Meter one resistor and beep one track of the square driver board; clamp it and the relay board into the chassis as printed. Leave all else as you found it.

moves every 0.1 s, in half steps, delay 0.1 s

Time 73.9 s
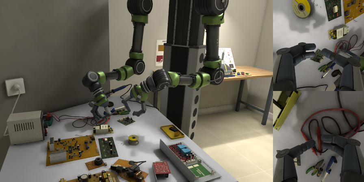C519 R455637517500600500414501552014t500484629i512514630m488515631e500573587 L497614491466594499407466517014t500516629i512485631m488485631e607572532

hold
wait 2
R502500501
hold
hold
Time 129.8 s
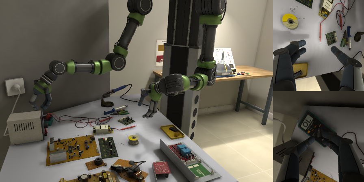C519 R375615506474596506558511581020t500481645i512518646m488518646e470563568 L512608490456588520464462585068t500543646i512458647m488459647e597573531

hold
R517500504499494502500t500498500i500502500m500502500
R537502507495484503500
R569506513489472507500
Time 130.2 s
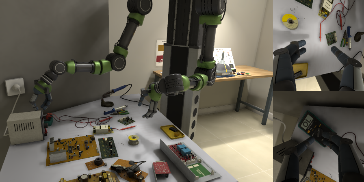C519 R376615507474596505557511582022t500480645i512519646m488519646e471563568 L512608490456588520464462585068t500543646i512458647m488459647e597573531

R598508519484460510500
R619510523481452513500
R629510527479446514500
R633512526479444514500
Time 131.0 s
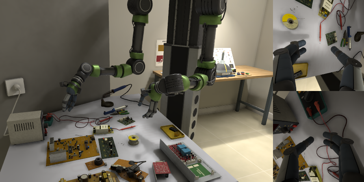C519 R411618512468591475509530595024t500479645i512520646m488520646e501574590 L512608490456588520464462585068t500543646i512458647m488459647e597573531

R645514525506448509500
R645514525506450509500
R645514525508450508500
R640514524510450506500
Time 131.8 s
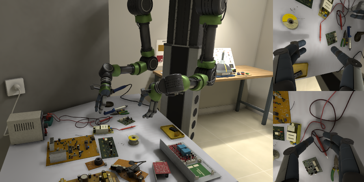C519 R454623519478593470457519588024t500479645i512520646m488520646e523571608 L512608490456588520464462585068t500543646i512458647m488459647e597573531

R614510519539458482500
R612510517540458479500
R608510518540460479500
R590508514535466483500
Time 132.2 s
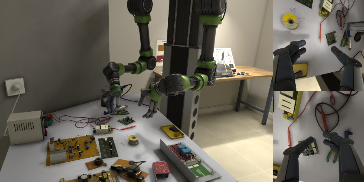C519 R473625522492599486439506579024t500479645i512520646m488520646e521571611 L512608490456588520464462585068t500543646i512458647m488459647e597573531

R569506511526474487500
R543502508516484492500
hold
hold
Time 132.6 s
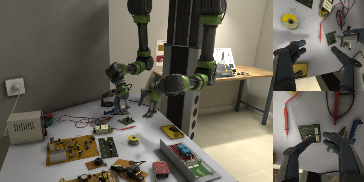C519 R483626524499600499429500570024t500479645i512520646m488520646e517571610 L512608490456588520464462585068t500543646i512458647m488459647e597573531

hold
hold
hold
R500510500t500502500i500499500m500499500
R500520502t500508497i500494498m500494498
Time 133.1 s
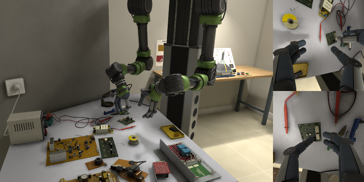C519 R484626524500600500428500570024t500479645i512520646m488520646e516572610 L512608490456588520464462585068t500543646i512458647m488459647e597573531

R502532501t500503500i500498500m500498500
R503536503t500509497i500492498m500493498
R502536501t500500501i500500501m500500501
R502530501t500496501i500502501m500502501
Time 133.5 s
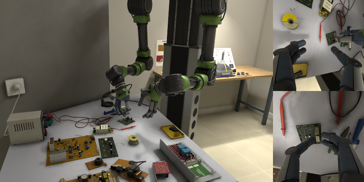C519 R484630524500600500428500570012t500486643i512515645m488515645e516572610 L512608490456588520464462585068t500543646i512458647m488459647e597573531

R500522502t500494502
R500514502m500502501
R500508502
hold
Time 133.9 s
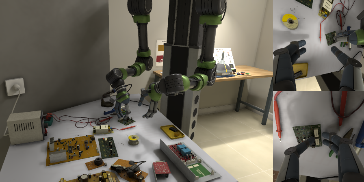C519 R484634524500600500428500570020t500481645i512518646m488518647e516572610 L512608490456588520464462585068t500543646i512458647m488459647e597573531

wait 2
Ri500495500m500495500
R502500501498500500500
Ri500495500m500495500
Ri500495500m500494500
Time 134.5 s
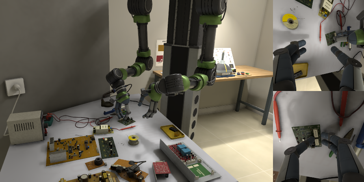C519 R484634524500600500428500570016t500481645i512514647m488515647e516572610 L512608490456588520464462585068t500543646i512458647m488459647e597573531

Ri500495500m500495500
Ri500495500m500494500
Ri500495500m500494500
Ri500495500m500494500
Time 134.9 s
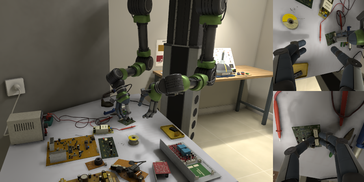C519 R484634524500600499428500570011t500481645i512509647m488509647e516571610 L512608490456588520464462585068t500543646i512458647m488459647e597573531

Rt500502500i500499499m500498499
Rt500509497i500495497m500495497
Rt500517493i500490494m500490494
Rt500518492i500488494m500487493
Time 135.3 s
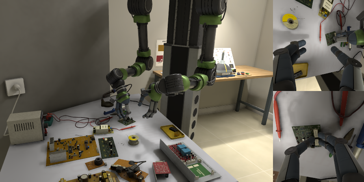C519 R484634524500600500428500570006t500483645i512506646m488506646e516571610 L512608490456588520464462585068t500543646i512458647m488459647e597573531

Ri500487494m500486493
R500500500t500513495i500489495m500488494
R500504502t500506498i500495498m500493497
R500506502t500507498i500495498
hold
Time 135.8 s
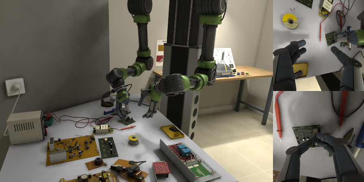C519 R484634524500600499428500570000t500489643i512502644m488502644e516571610 L512608490456588520464462585068t500543646i512458647m488459647e597573531

Rt500509497i500494497m500493497
hold
Rt500510495i500493496m500492496
hold
Rt500511495i500491496m500491496
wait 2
R500502502
R500498502
R500490502
R500482502
R502468501
R502458501
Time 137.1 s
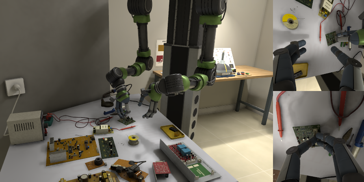C519 R484632524500600499428500570000t500489643i512502644m488502645e516572610 L512608490456588520464462585068t500543646i512458647m488459647e597573531

R502454501
R500460502
R500472502
hold
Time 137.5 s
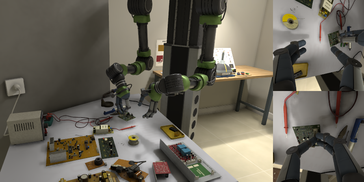C519 R484626524500600500428500570000t500489643i512502644m488502645e516571611 L512608490456588520464462585068t500543646i512458647m488459647e597573531

hold
hold
hold
R500496498500502494500 L500498502501498504500
R499492496500504485500 L501496504504498509500
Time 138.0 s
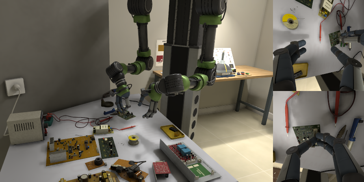C519 R484625524500600500428500570000t500489643i512502644m488502645e516571611 L512608490456588520464462585068t500543646i512458647m488459647e597573531

R496486493501508473500 L501494506508496516500
R495482489500510461500 L504492507512494524500
R495478487501512454500 L504492507516492531500
R494478485500512451500 L502490508517490535500
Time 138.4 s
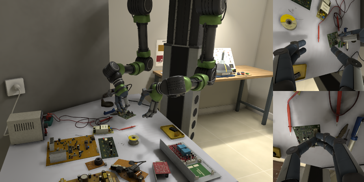C519 R484623523511599500431508572000t500489643i512502644m488502645e515572607 L512607491450584523465457583068t500543646i512458647m488459647e598573532

R494476485499512449500 L502490510518490537500
R492476485499512449500 L502490510518490537500
R493476487501512448500 L503490512518490537500
R493478487501514448500 L503490512520490536500
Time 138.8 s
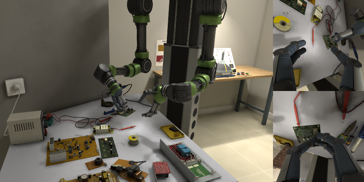C519 R484620521537593498440526576000t500489643i512502644m488502645e511573599 L512606492434570527471443577068t500543646i512458647m488459647e600572537

R495478487501514448500 L503490512520490536500
R494478485501514448500 L502490510520490536500
R497478486499512449500 L502490510518490537500
R495480487499512449500 L503490512518490537500
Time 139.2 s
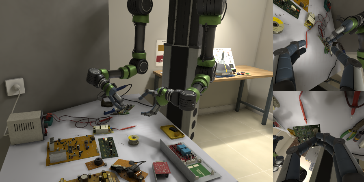C519 R483616518561579495455540580000t500489643i512502644m488502645e505574593 L512604494421553530479430569068t500543646i512458647m488459647e600572540

R497480486499514449500 L503490512518490539500
R497480486501514448500 L501490512518490539500
R497480486501514448500 L501490510518490537500
R497480486501512448500 L501492512518490537500
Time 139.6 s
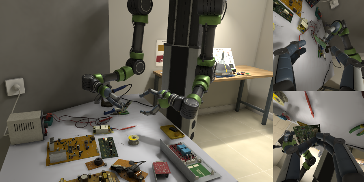C519 R483613516580559490474550583000t500489643i512502644m488502645e500573589 L512602495410533529491421561068t500543646i512458647m488459647e600571542

R497480486499512449500 L499492511517490535500
R497480486499512449500 L493494512517490533500
R497480486499514449500 L479494514513492526500
R498480486501514448500 L465496515511496518500
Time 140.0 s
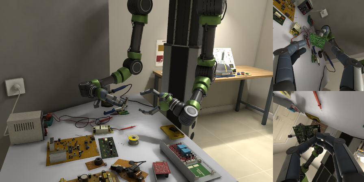C519 R482609514593534485494554584000t500489643i512502644m488502645e496573586 L511600497404513526503415553068t500543646i512458647m488459647e601571541

R499482488501514448500 L451498517505498511500
R499482488500512451500 L443500519
R499486490499510457500 L451500517
R500488492500508467500 L462500512
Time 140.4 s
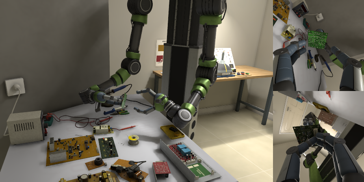C519 R482606511597508478515552584000t500489643i512502644m488502645e493572584 L504600499403503525510413549068t500543646i512458647m488459647e602572537

R501492496501506479500 L479500507
hold
hold
hold
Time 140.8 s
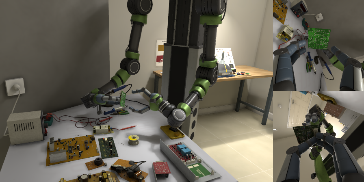C519 R482604510596493474526549583000t500489643i512502644m488502645e492572583 L499600500403503525510414549068t500543646i512458647m488459647e602572535

L500498502
hold
L499498502
L491500506502500500500
L482502511
L471504516501500498500
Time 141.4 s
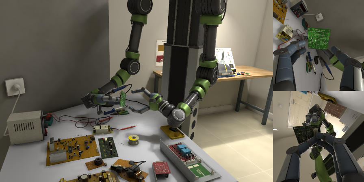C519 R482604510596493474526549583000t500489643i512502644m488502645e492572583 L499600501403503525510413549068t500543646i512458647m488459647e602572535

L463504518
L463502516
L468500512500502498500
L477500508
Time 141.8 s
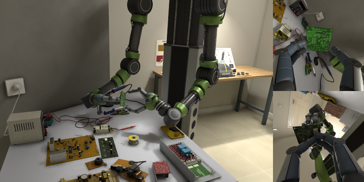C519 R482604510596493474526549583000t500489643i512502644m488502645e492572583 L494601503403504525509413549068t500543646i512458647m488459647e601573533

L485500506
hold
hold
hold
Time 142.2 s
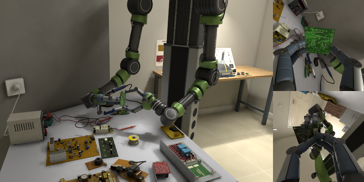C519 R482604510596493474526549583000t500489643i512502644m488502645e492572583 L490601504403505526508413549068t500543646i512458647m488459647e601573531

hold
Lt500492500i500508500m500508500
Lt500498500i500501500m500501500
Lt500493499i500506499m500506499
Lt500492499i500507499m500507499
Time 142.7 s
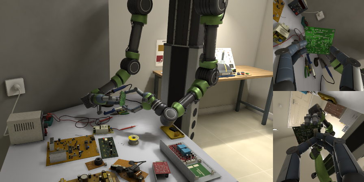C519 R482604510596493474526549583000t500489643i512502645m488502645e492572583 L490601504403505526508413549061t500539646i512461647m488461647e600573531

Lt500491499m500508499
Lt500492499i500507500m500508500
Lt500493499i500508500
Lt500492499i500509499m500509499
hold
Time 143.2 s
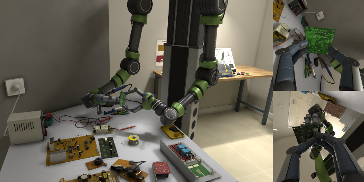C519 R482604510596493474526549583000t500489643i512502645m488502645e492572583 L490601504403505526508413549054t500534645i512463647m488463647e600573531

Lt500490498i500510498m500510498
Li500511498m500511498
Lt500489497
Lt500488497i500512498m500512498
Lt500487497i500513498m500513498
L504498501
Lt500485497i500514498m500514498
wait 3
Rt500510496i500493496m500493496
Rt500504499i500502499m500501499
Rt500496502i500511501m500511501
Rt500493503i500514502m500514502
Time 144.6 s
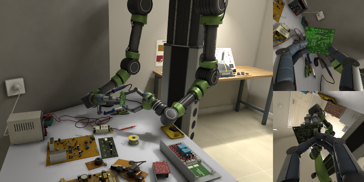C519 R482604510596493474526549583000t500489643i512503644m488503645e493572583 L491601504403505526508413549054t500534645i512463647m488463647e601573531

Rt500492503m500513502
Rm500507501
Rt500498500
hold
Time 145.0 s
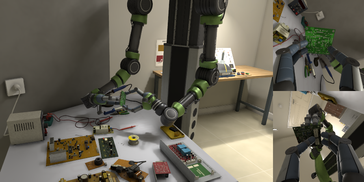C519 R482604510596493474526549583016t500482646i512515646m488516646e493572583 L491601504403505526508413549054t500534645i512463647m488463647e601573531

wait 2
R500500502
R497500503
R485500506
R466500511
R452504514498500507500
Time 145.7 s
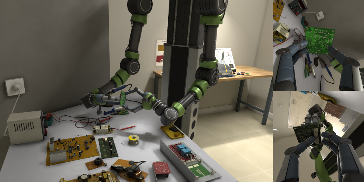C519 R481604510596493474526549583017t500482645i512516646m488516647e492572583 L491601504403505526508413549054t500534645i512463647m488463647e601573531

R449512517496500516500
R459518517495502528500 L501502504497502495500
R474522513493504539500 L502508508490508486500
R486522512491504546500 L503514512484514477500
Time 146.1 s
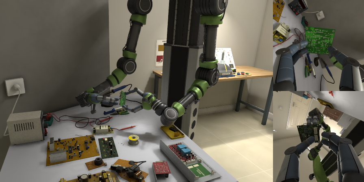C519 R473606513596501473522553582017t500482645i512516646m488516647e487571581 L491601504404506526508413549054t500534645i512463647m488463647e601573531

R492524510490504550500 L502518514478518470500
R490524511490502552500 L502520516475520465500
R488524509490502552500 L500522515474522463500
R484520510492502551500 L500522515474522461500
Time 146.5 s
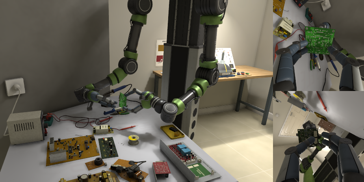C519 R471611514592524471509561579017t500482645i512516646m488516647e489572583 L491604506409524533500419558054t500534645i512463647m488463647e601573532

R482518511492502551500 L500522515472522462500
R480516511490502552500 L500522516472522462500
R476514512490502552500 L500522516472522462500
R474512513490502550500 L500522516474522461500
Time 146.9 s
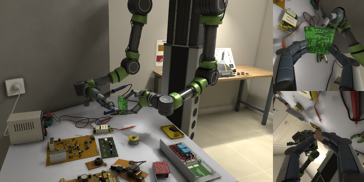C519 R468614515582547468492565576017t500482645i512516646m488516647e492573586 L491609509421547538491429570054t500534645i512463647m488463647e600573530

R472508513492500550500 L498524517474522461500
R469504514492500551500 L499524519474522461500
R467502517492500551500 L498524517472522464500
R465498517492500551500 L499522519472524464500
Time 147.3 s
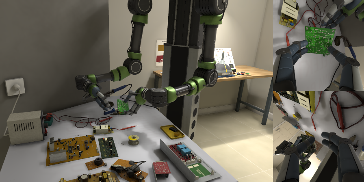C519 R463616517566566465475563573017t500482645i512516646m488516647e496573588 L491613512437568539487442581054t500534645i512463647m488463647e597573527

R466496519492498551500 L499522519472524464500
R464492520494498551500 L499522519474524461500
R460490521495498553500 L499524519474522461500
R458484521495498553500 L499524519474522461500
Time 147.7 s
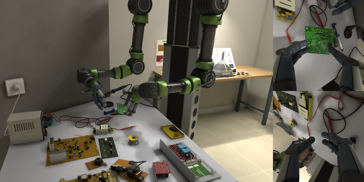C519 R457616520546581463458557571017t500482645i512516646m488516647e501574590 L491617514457584534488457590054t500534645i512463647m488463647e592574523

R458480523497496552500 L497524519472522462500
R459476525497496552500 L497524519472522462500
R459472527499496552500 L497526519472522462500
R461470524498496548500 L496522517475520465500
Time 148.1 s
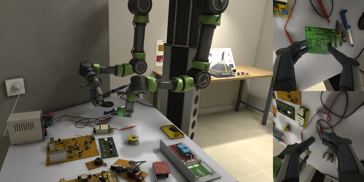C519 R449614523522590461442544569017t500482645i512516646m488516647e505574592 L491622517479595525492473596054t500534645i512463647m488463647e585574520

R467470523498496542500 L498520517478518470500
R475476517500496531500 L499514513484514477500
R486486512501498518500
hold
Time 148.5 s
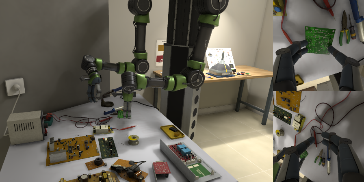C519 R443610527503592461433531567017t500482645i512516646m488516647e508574594 L490625519497599514497485599054t500534645i512464647m488463647e576573518

hold
hold
L502506501
L502514501
L502526501
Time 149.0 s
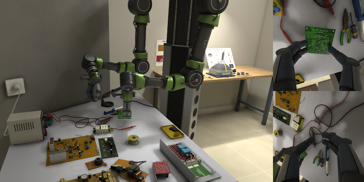C519 R443609527501592461432529567017t500482645i512516646m488516647e509574594 L490626519499599514498486599054t500534645i512464647m488463647e575572518

L502530501
R502498500 L502528501
L502522500
L500516500
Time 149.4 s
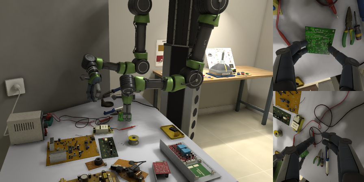C519 R443609527502592461432529567017t500482645i512516646m488516647e509574594 L491630519499599514498486599054t500534645i512464647m488463647e575572518

L500510500
hold
hold
hold
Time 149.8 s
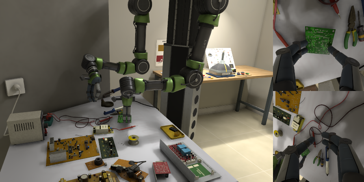C519 R443609527502592461432529567017t500482645i512516646m488516647e509574594 L490632519499599514498486599054t500534645i512464647m488463647e574572518

hold
Lt500487498i500512498m500512498
Lt500496499i500505499m500505499
Lt500505501i500497500m500497500
Lt500509501i500494500m500495500
Lt500510501i500493500m500493500
Li500496500m500496500
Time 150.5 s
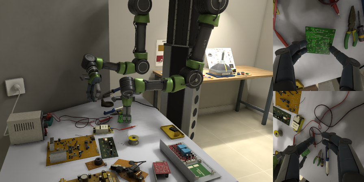C519 R443609527502592461432529567017t500482645i512516646m488516647e509574594 L490632519498599514498486599062t500540646i512461647m488461647e574572518

Lt500502500
hold
Lt500499500
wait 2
L502494500
L502480500
L504460499
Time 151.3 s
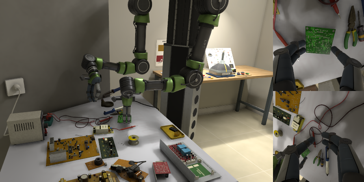C519 R443609527502592461432529567017t500482645i512516646m488516647e509574594 L490632519498599514498486599068t500544646i512458647m488458647e574572518

L507444488498494500500
L513438470496484499500
L522442447491472498500
L529454429489460497500
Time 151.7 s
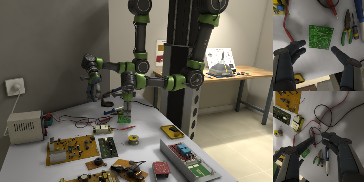C519 R443609527502592461432529567017t500482645i512516646m488516647e509574594 L491624517498599512494488599068t500544646i512458647m488458647e576572518

L532466422488458495500
L529476427488460495500
L523484445491470496500
L514490466
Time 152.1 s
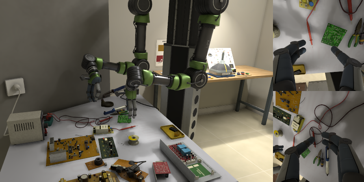C519 R443609527502592461432529567017t500482645i512516646m488516647e509574594 L496619505498600506473494596068t500544646i512458647m488458647e580573518

L508496483
hold
hold
hold
hold
